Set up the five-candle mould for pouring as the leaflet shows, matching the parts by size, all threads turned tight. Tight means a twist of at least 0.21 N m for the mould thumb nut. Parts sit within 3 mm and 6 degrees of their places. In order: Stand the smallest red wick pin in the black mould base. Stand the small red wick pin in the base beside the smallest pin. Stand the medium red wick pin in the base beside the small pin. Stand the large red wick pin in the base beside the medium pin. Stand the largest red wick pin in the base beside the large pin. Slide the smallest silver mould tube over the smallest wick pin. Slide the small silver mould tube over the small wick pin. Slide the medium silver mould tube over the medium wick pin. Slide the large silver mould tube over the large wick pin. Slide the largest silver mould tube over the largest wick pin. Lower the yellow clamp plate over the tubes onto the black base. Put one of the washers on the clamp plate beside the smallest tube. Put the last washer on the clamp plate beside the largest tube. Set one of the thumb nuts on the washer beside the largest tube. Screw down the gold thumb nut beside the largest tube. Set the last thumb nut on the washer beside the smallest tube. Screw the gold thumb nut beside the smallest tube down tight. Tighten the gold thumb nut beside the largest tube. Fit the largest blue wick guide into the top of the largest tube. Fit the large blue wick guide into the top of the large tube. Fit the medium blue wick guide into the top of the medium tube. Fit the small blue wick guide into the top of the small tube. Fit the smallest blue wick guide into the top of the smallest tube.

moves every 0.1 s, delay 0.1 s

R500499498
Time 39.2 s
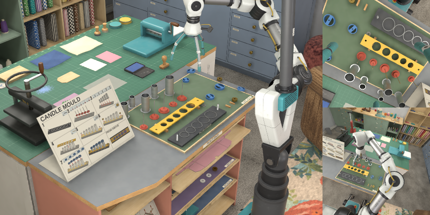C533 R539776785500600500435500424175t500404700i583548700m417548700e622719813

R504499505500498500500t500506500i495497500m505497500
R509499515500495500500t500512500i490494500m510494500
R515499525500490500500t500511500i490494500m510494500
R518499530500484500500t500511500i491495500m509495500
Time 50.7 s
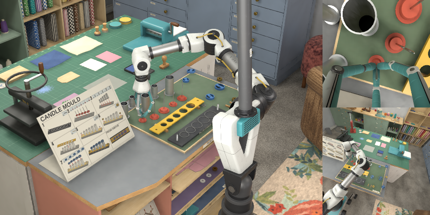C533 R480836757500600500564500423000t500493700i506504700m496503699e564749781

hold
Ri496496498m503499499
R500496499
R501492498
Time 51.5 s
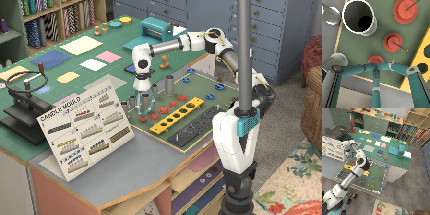C533 R481832756500600500564500423000t500493699i505504700m495503699e566747781

R546486468e528484507
R549493466i496495498m504498499
R550499465t500505498i495494497m504497498
R550501465
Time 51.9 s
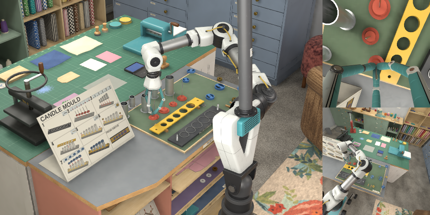C533 R495826746499600500564501423000t500493699i506504700m495503699e575741783

R550501465i494494497m504497498
R550501465e522495505
R550502465e520493503
R548503466
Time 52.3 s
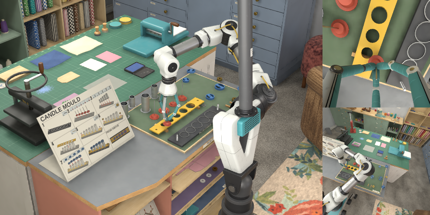C533 R512827734499600500564501423000t500493699i506503699m495502699e584739785

R542503470
R534504476
R521503485
hold
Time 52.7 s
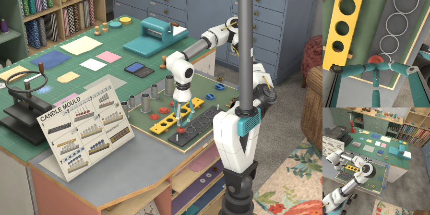C533 R528828724499600500564501423000t500493699i506503699m495502699e588736785

hold
hold
hold
R500503498501500498500
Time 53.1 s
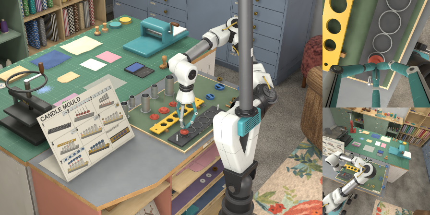C533 R530829722500600500564500423000t500493699i506503699m495502699e589736786

R499508498503500497500
R499511498
R499511498
hold
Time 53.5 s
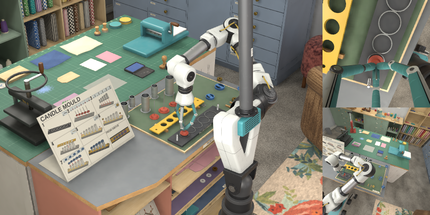C533 R530831723503600502564500423000t500493699i506503699m495502699e585736785

hold
Ri494494497m504499499
hold
hold
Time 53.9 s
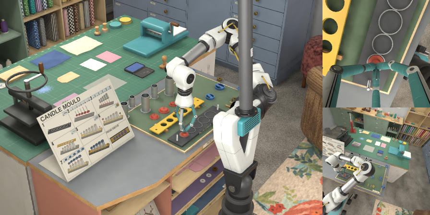C533 R530833722503600502564500423000t500493699i506503699m496502699e584737785

Rt500504499i496496498m502499499
Rt500501500i499499500m500499500
Rt500499500i501500500m499500500
R500497499t500498500i501501500m499501500
R500483498t500498500i502501500m498501500
R499466499t500498500i502501500m498502500e514485497
R498451503t500494500i506503500m493504500
R497447512500500500500t500488500i510506500m489506500
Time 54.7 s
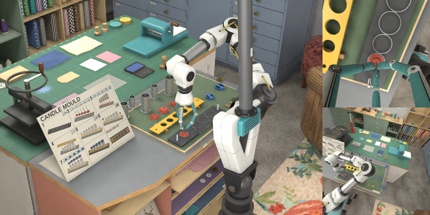C533 R530828723503600502564500423006t500490699i508505700m493504699e586735784

R494462531499500501500t500488500i511506500m488507500
R491481550
R489496563
R488500567
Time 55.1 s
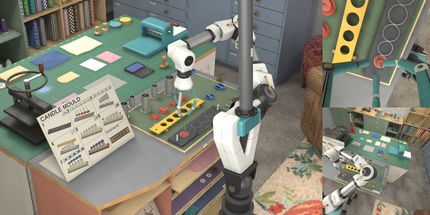C533 R528814732502600501564500423033t500477699i520511700m480511699e596733786

R489501567500500500500e525517510
R489501567
R489501568500500501500
R488501568
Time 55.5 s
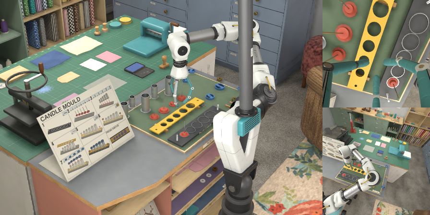C533 R524815756502600500564499423035t500476699i521512700m479512699e605740790

R488501567
R489500566501500501500
R491500558
R492500547e499506502
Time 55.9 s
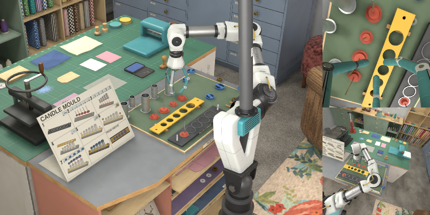C533 R520816780501600499564499423035t500476699i521512700m479512699e607745792

R495500529e499503501
Re499500500
hold
hold
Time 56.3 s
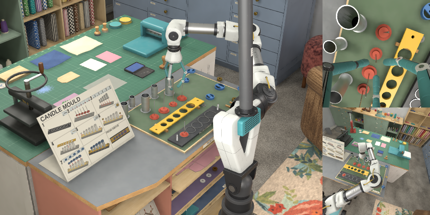C533 R518816793501600499564499423035t500476699i521512700m479512699e607746792

hold
hold
hold
R500513498t500505500i495497500m504497500
R500529499t500510500m509495500
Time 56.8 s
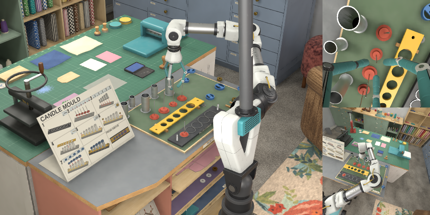C533 R518816793500600500564500423035t500476699i521512700m479512699e607746792

R501543499t500505500i495497500m504498500
R501545499t500505500i495497500m504498500
R501539499t500503499i495497498m504498499
R500529499t500506498i493496497m507496497
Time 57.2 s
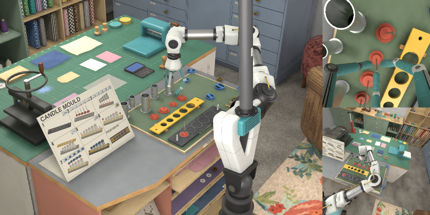C533 R518828793501600500564500423020t500484699i514508700m486508699e607751793

R500516499t500501500i499500500m500499500
Rt500503499i496498499m503498499
Rt500498501i502502502m498501502
R500499498
